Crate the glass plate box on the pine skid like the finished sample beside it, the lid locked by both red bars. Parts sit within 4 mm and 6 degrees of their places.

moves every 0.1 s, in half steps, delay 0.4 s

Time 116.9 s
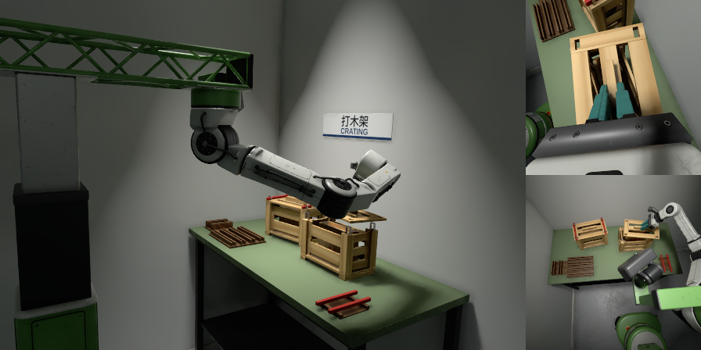C507 R581579605476580555591500541016e552549505

hold
hold
R500504500
R502510501
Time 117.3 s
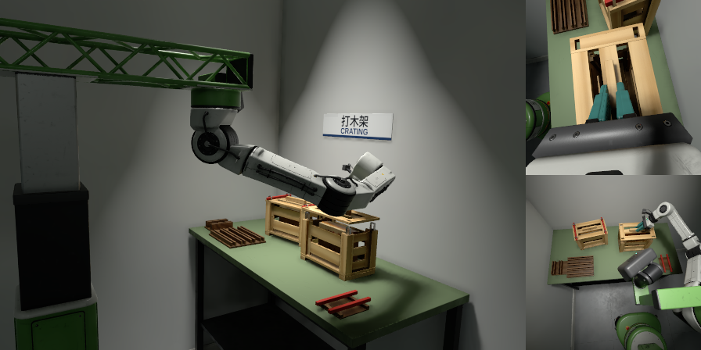C507 R575582610468580551585500553016e553549511

R502514501
R500514500
R498516499
R501518498
R501522498
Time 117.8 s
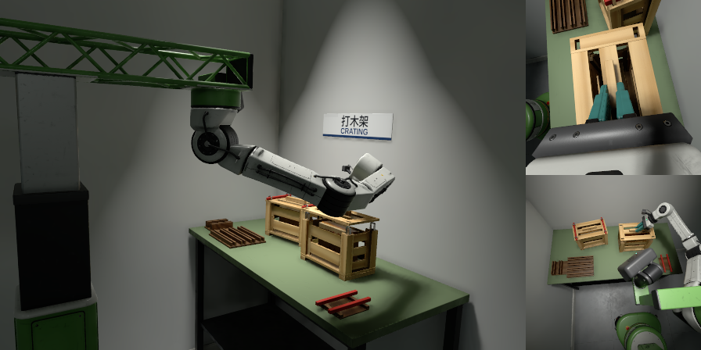C507 R576583611468580551585500553016e553550511

R500524500
R500520500
R500514500
hold
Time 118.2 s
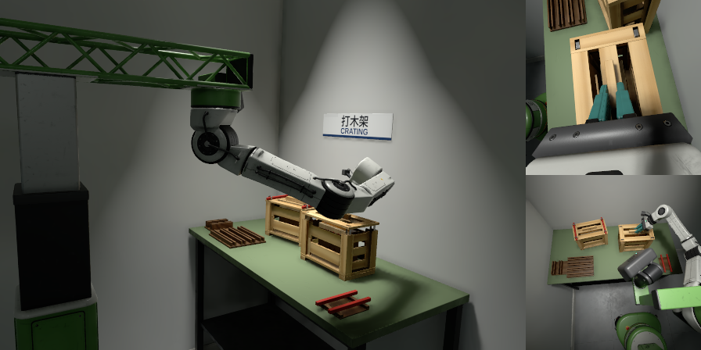C507 R576587610469580551585500553016e552552511

R500502500
hold
hold
R498500499500500500514
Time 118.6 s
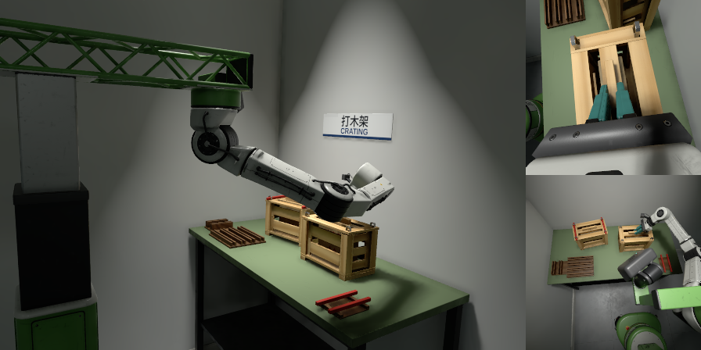C507 R576591610468580551585500553016e551554511

hold
hold
R500500500
hold
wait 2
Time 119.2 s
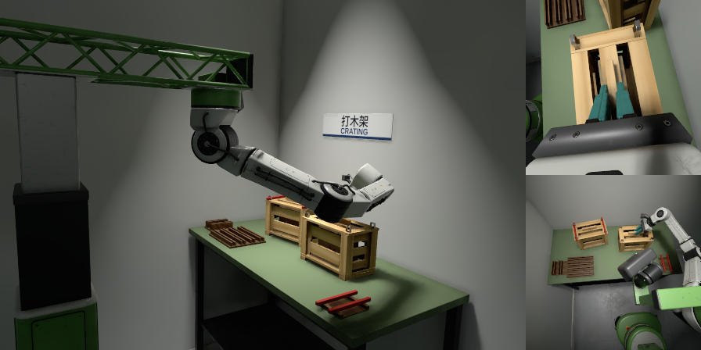C507 R576592610468580551585500553016e551554511

hold
R500480500
R500462496
R501452475500512500500e501492470
R504454452500524500500e491502441
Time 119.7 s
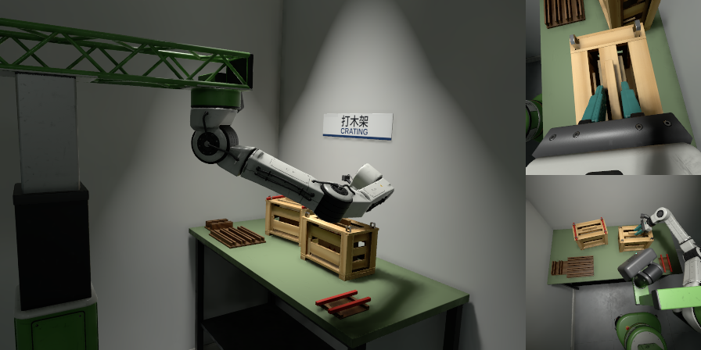C507 R576592611468580551585500553030e551554511

R504464435500532500500
R505474427500536500500
R505484420500538500500
R505488420500538500500
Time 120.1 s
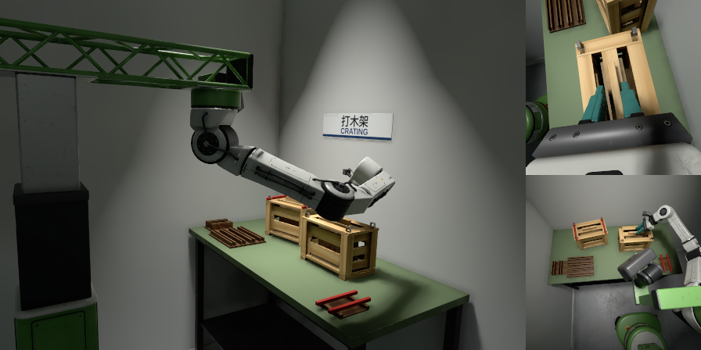C507 R576584607471580553588500548030e551552508

R505492420500538500500
R507496421500538500500
R508502419500538500500
R508508419499538502500
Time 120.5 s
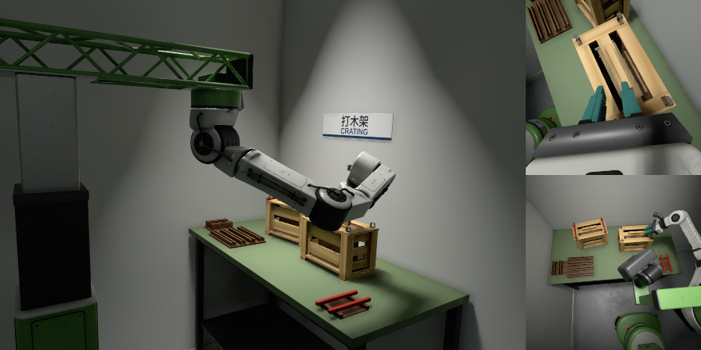C507 R577579591487580558597499524030e546554491

R506518419499538502500e438528444
R506530419500538500500
R506544419500538500500
R507554417500538500500
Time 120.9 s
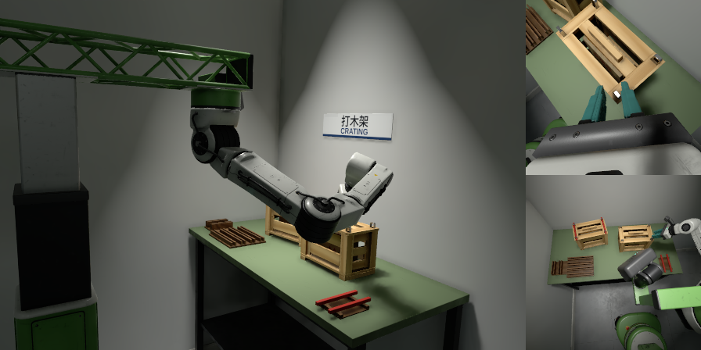C507 R578579575504580560600499495030e536557475

R507564417500538500500
R507572417499540502500
R504576418497540501500
R505576416498538499500
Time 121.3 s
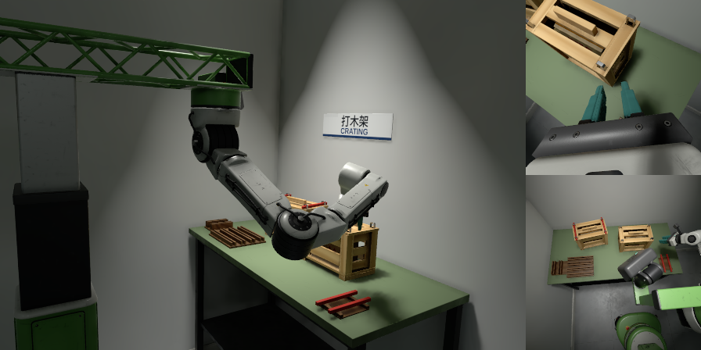C507 R580587557520580557595500468030e522564463

R505576416500538500500
R505576416500538500500e419542505
R505572420498536499500e427538510
R503566426497534501500
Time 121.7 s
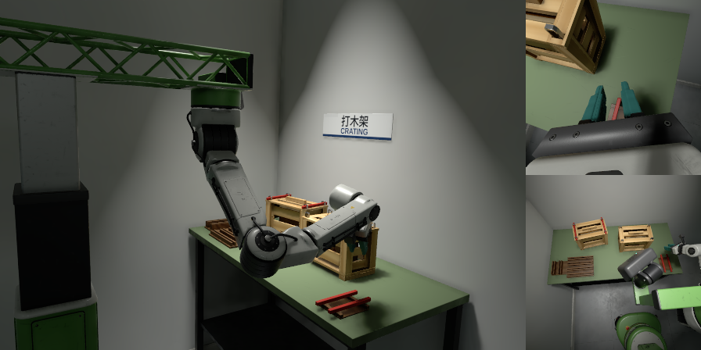C507 R581602540535580549582499442030e503574458

R503550443499526502500
R502534462500516500500
R501518481500508500500
hold
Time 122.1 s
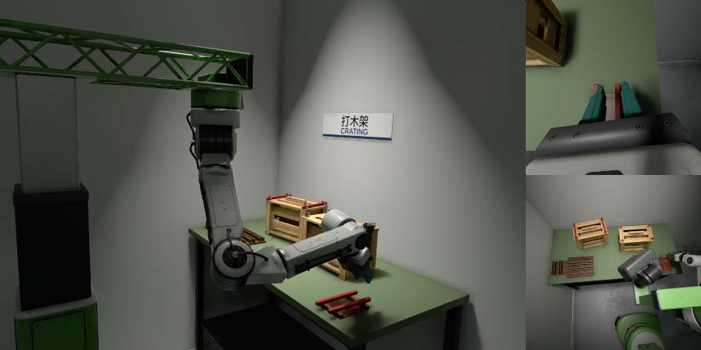C507 R582617523547580538563499422030e486582458

hold
hold
hold
hold
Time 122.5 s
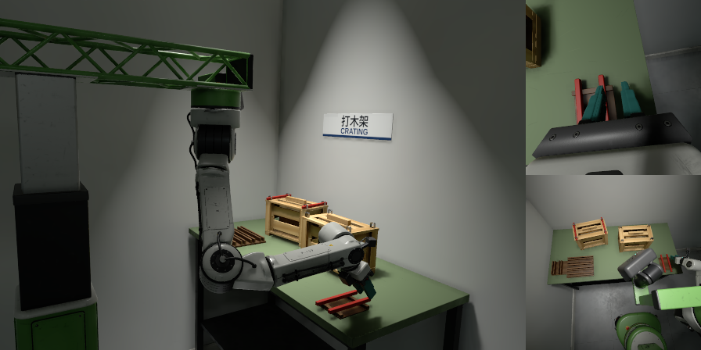C507 R582624516550580532554500416030e479585460

B494504500
B483510500
B472517500
B464522500
B459524500
B457525501
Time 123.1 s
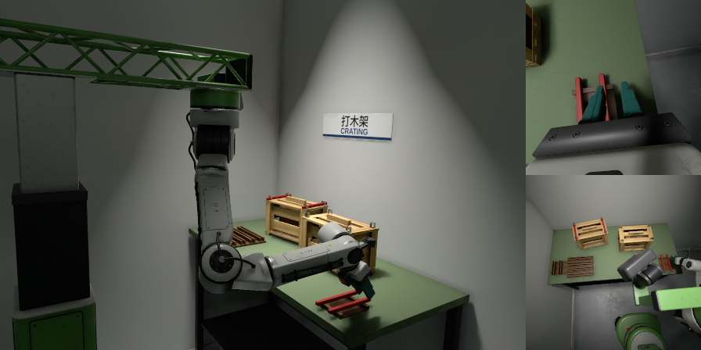C507 R580624516550580532555500416030e478585460

B459525501
R500500500 B464522500
B472517500
B483510500
